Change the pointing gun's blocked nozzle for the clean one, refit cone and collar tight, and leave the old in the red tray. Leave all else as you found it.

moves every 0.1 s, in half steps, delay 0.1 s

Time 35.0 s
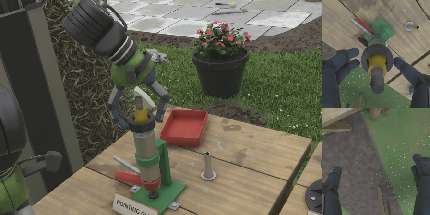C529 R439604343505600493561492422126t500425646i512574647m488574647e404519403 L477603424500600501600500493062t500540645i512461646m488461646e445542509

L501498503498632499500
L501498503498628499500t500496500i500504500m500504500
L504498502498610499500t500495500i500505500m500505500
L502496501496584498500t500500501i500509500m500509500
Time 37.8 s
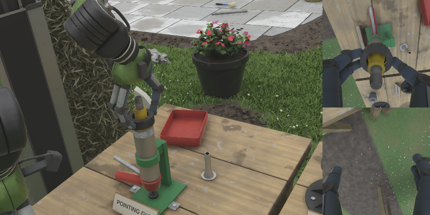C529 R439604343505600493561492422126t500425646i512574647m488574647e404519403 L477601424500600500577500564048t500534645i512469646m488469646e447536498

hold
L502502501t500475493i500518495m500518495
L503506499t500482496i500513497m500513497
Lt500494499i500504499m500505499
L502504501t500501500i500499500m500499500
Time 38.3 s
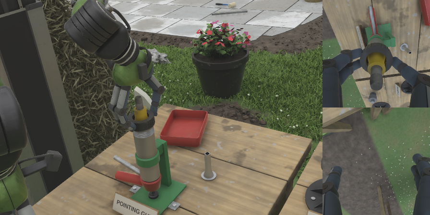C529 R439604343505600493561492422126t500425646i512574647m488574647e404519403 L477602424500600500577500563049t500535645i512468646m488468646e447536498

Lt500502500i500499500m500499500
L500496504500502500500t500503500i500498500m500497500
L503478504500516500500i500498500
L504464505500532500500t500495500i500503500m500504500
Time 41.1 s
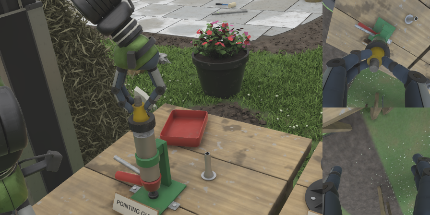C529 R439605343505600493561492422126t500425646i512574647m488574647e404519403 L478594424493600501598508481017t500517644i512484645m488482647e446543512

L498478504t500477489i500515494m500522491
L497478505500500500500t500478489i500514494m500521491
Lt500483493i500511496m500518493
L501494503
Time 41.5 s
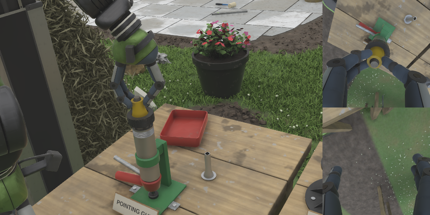C529 R438604343505600493561492422126t500425646i512574647m488574647e404519403 L477591424493600501598507481016t500517644i512485645m488482647e446543511

hold
hold
hold
hold
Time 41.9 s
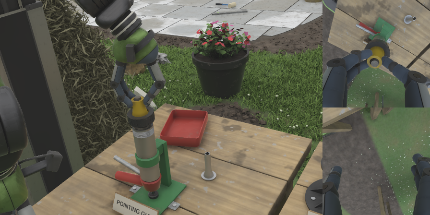C529 R439604343505600493561492422126t500425646i512574647m488574647e404519403 L478591424493600502598508481016t500517644i512485645m488482647e446543511

hold
L500484504
L503470504
L504450502
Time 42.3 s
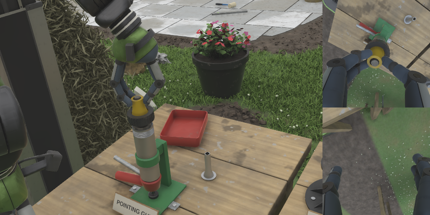C529 R439604343505600493561492422126t500425646i512574647m488574647e404519403 L477589424493600502598508481016t500517644i512485645m488482647e446543511

L501434503
L500412504
L500400509
L506410523
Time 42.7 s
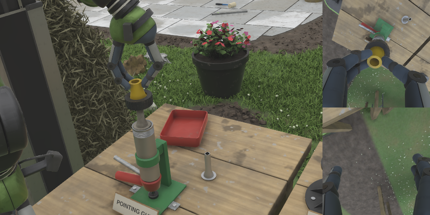C529 R439604343505600493561492422126t500425646i512574647m488574647e404519403 L478578424493600501598507481016t500517644i512485645m488482647e446542510

L512434542
L519472567t500480491i500512495m500521491
L522506582502502501500t500478489i500515494m500523489
L524546583t500479490i500514495m500522490
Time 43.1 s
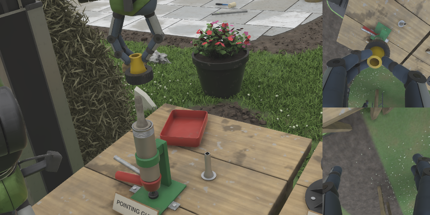C529 R439605343505600493561492422126t500425646i512574647m488574647e404519403 L480568431493600501598507481016t500517644i512485645m488482647e447543511

L521578575t500483493i500510496m500519492
L520602569t500484493
L518614564
L516618563
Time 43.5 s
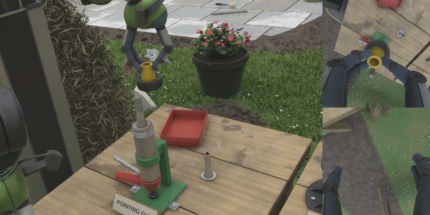C529 R439604343505600493561492422126t500425646i512574647m488574647e404519403 L484581443492600502598508480016t500517644i512484645m488482646e445547523

L516620563498502499500
L516620563
L517620561t500481492i500512496m500521491
L514624555t500478490i500514495m500523490
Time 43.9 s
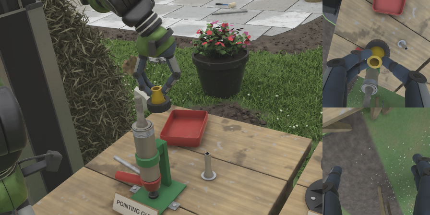C529 R439604343505600493561492422126t500425646i512574647m488574647e404519403 L487602453492600502598508480016t500517644i512485645m488482646e443550535

L512626545t500476488i500517493m500525488
L507630533
L505630521
L502630513500502500500
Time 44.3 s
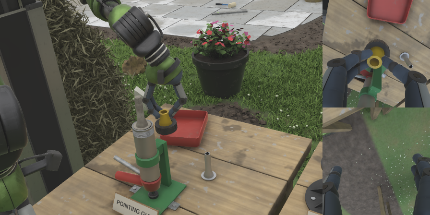C529 R439604343505600493561492422126t500425646i512574647m488574647e404519403 L489623460492600502598508480016t500516644i512485645m488482646e441550541

L501624507
L498602504
L498578504
L499554502
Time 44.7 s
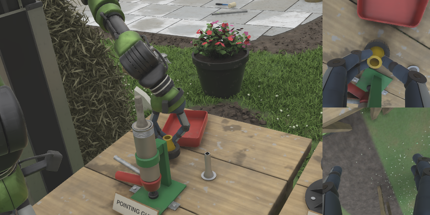C529 R439604343505600493561492422126t500425646i512574647m488574647e404519403 L489643461492600502597508479016t500516644i512485645m488482646e443550536

L499538502
L499522502t500478490i500514494m500523489
Lt500484494i500509497m500519492
hold
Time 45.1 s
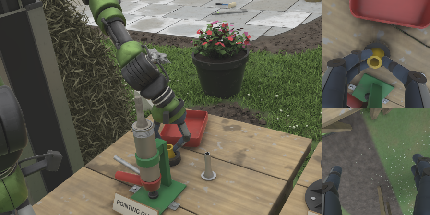C529 R439604343505600493561492422126t500425646i512574647m488574647e404519403 L489650461492600502597508479016t500517644i512485645m488482646e445549532

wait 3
L502498501
hold
L503500499
L502500501
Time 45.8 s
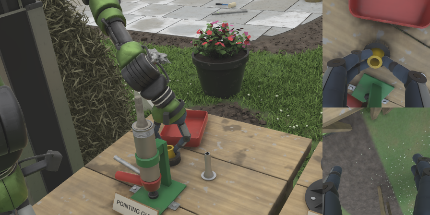C529 R439604343505600493561492422126t500425646i512574647m488574647e404519403 L489650461492600502597508479017t500517644i512485645m488482646e445549532

hold
hold
Lt500487495i500507498m500515494
L498496504t500496498i500502499m500505498
Lt500501500i500499500m500499500
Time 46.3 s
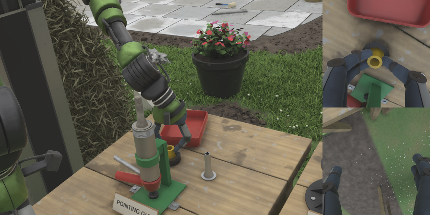C529 R439604343505600493561492422126t500425646i512574647m488574647e404519403 L489650461492600502597508479017t500517644i512485646m488482646e445549531

L499494502t500502500i500498500m500498500
L499490502t500503500i500497500m500497500
L501482503t500504500i500496500m500496500
L499456502t500505500i500494500m500496500
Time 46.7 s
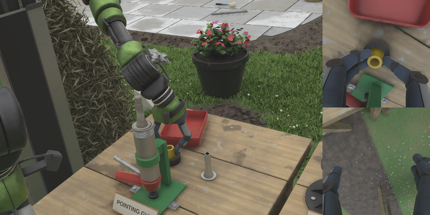C529 R439604343505600493561492422126t500425646i512574647m488574647e404519403 L489649461492600502597508479022t500520645i512482646m488479646e445549532

L498426499t500504501i500494501
L495398488
L492382473499498502500t500502501
L487376461t500501500
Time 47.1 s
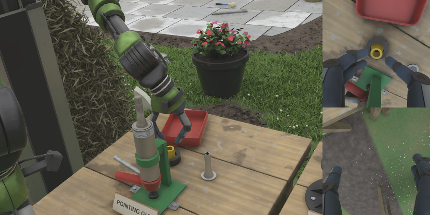C529 R439604343505600493561492422126t500425646i512574647m488574647e404519403 L489639460492600502597508479032t500525645i512476646m488476647e443550536

L485374451
L482374448
L482374448
L482376449501498503500
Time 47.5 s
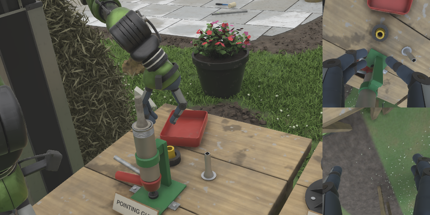C529 R439604343505600493561492422126t500425646i512574647m488574647e404518403 L487618452492600501598508480033t500526645i512476647m488475647e443550535

L482374448
L482376448
L481378442
L477394429501500503500
